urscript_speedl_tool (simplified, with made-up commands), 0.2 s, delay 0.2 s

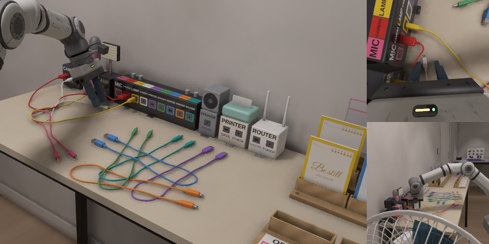R -224 480 1180, 40 91 -12, -29 0 -96, 35. Camera 508, 3 41 91, 100 -8 0

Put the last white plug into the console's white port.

speedl(in_tool([0.000, -0.003, 0.030, 0.02, 0.02, -0.11]), a=5)
rq_move(172)
